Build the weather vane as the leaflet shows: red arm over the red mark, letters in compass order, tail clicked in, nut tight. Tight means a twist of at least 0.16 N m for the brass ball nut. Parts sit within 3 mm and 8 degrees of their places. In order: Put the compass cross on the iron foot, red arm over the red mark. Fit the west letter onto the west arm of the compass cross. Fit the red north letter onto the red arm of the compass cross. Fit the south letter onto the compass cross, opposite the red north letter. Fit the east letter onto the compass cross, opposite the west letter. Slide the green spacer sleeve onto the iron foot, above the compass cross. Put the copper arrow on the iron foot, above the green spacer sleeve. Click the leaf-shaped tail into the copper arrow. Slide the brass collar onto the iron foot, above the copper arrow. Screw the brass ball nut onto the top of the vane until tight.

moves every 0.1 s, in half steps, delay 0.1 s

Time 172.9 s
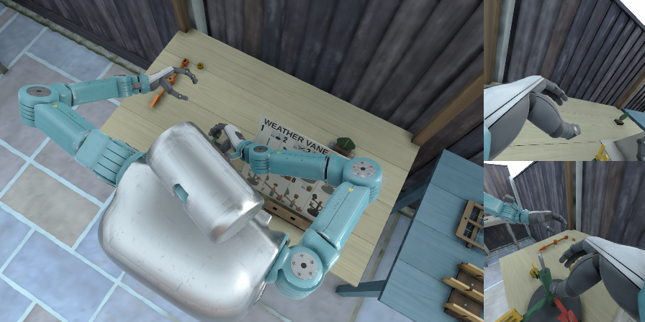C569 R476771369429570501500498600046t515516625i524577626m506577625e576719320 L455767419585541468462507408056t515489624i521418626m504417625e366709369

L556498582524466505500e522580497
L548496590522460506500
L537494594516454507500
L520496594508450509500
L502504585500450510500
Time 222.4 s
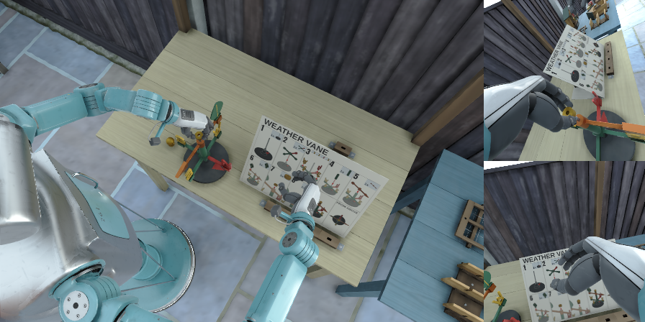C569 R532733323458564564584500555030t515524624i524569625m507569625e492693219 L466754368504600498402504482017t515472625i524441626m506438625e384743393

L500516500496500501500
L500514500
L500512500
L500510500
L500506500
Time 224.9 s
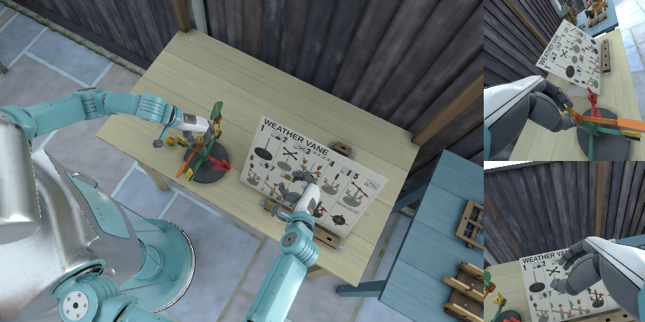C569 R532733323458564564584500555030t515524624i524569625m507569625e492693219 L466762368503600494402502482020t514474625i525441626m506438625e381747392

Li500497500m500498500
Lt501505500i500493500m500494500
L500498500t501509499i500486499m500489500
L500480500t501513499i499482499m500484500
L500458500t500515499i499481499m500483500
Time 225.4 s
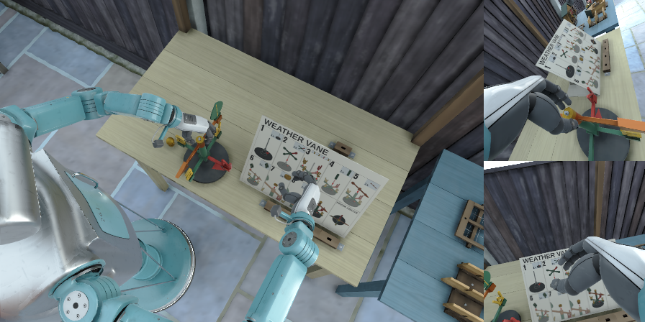C569 R532733323458564564584500555030t515524624i524569625m507569625e492693219 L466762368503600494402501482036t515481625i525430625m506429625e381747392

L500446500t500509500i499488500
L494446501500498500500
L473456516500488500500
L447474532500476502500
L429512542502470502500m501500500
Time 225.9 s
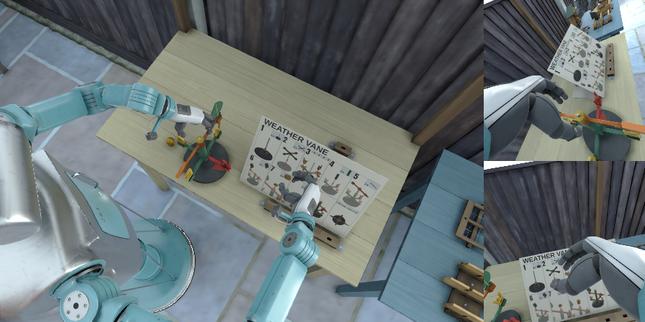C569 R532733323458564564584500555030t515524624i524569625m507569625e492693219 L463750370503600495403502476062t515492625i523415625m506415625e384742394

L425548543503470503500
L429572540503470503500
L434580537500468502500e413532504
L442586533500466502500
L447590530502466502500
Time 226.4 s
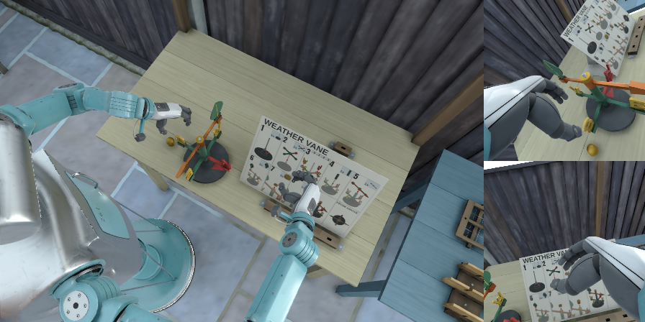C569 R532733323458564564584500555030t515524624i524569625m507569625e492693219 L444764381503600497414501450062t515492625i523415625m507415625e365749397

L452594525502466502500
L458598521502466502500
L465602518504466501500
L472600514504466499500
L481588508502474500500e478520472
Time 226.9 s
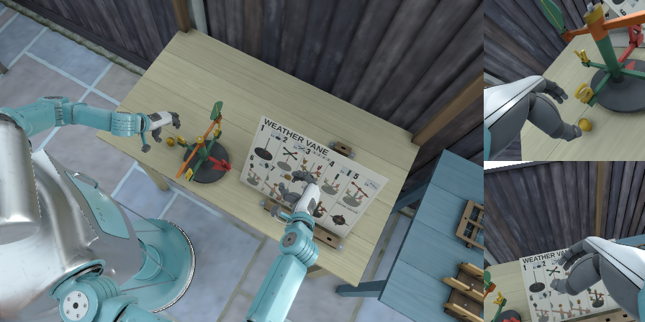C569 R532733323458564564584500555030t515524624i524569625m507569625e492693219 L433790387502600500433502426062t515492625i523415625m507415625e348757391

L489570504502484500500
R500500500 L497538503502492500500
L500514500
hold
hold
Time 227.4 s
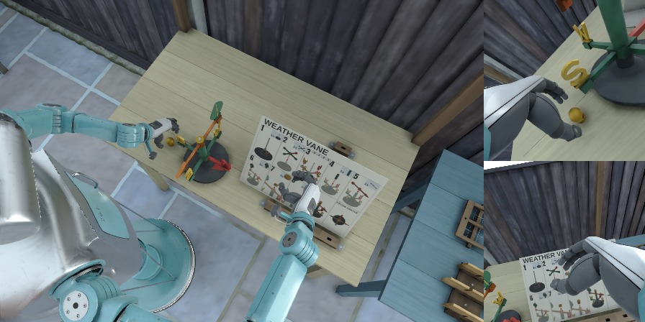C569 R532733323458564564584500555030t515524624i524569625m507569625e492693219 L431802387503600501442503419062t515492625i523415625m507415625e344761386

hold
L500516500t500495500i500505500m500505500
L502532500498500500500
L502536500i500505500m500505500
L502530500t500496500i500505500m500505500
L500528498t500496500i500505500m500505500
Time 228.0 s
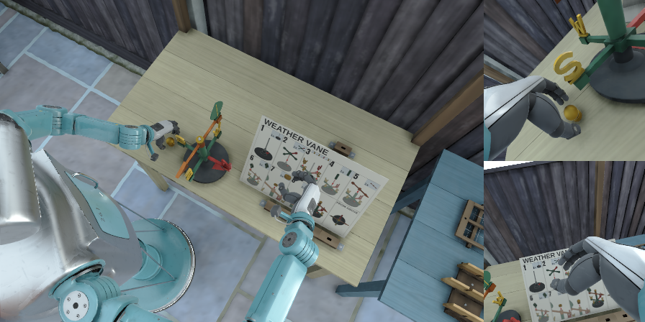C569 R532733323458564564584500555030t515524624i524569625m507569625e492693219 L431807387503600501442502419053t515488625i523420625m507419625e344762385

L500526498t500496500i500505500m500505500
L500516500t500496500i500505500m500504500
Lt500496500i500504500m500504500
Lt500495500i500504500m500504500
R500500500 Lt500495500i500504500m500504500
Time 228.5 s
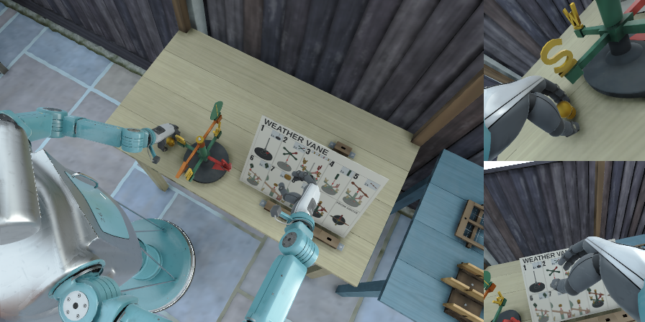C569 R532733323458564564584500555030t515524624i524569625m507569625e492693219 L431812387503600500442502419042t515483625i523427625m507427625e344763384

Lt500495500i500504500m500504500
Lt500494500i500504500m500504500
Li500504500m500504500
Lt500494499i500504500m500504500
Lt500494499i500504500m500504500
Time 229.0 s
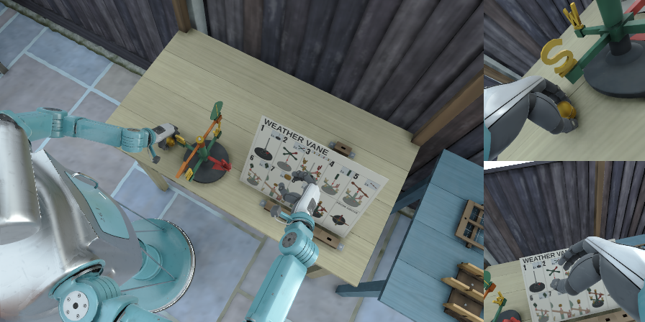C569 R532733323458564564584500555030t515524624i524569625m507569625e492693219 L431812387503600500442502419029t515477625i523433625m507433625e344763384

Lt500495500i500505500m500504500
Lt500496500i500505500m500504500
Lt500501500i501500500m500504500
Lt500499500i500501500m499500500
Lt500493498i499504499m500501499
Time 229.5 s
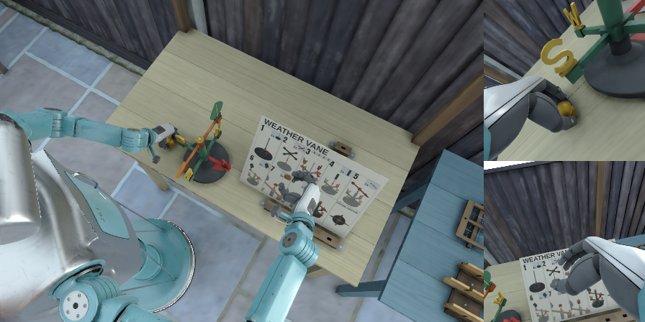C569 R532733323458564564584500555030t515524624i524569625m507569625e492693219 L431812387503600500442502419020t515473625i524438626m507438625e344763384

Lt501487497i499507498m500503498
L500494500i499506498
L500478500i499506498m500504498
L500462500
L500450500t501490498m499504499
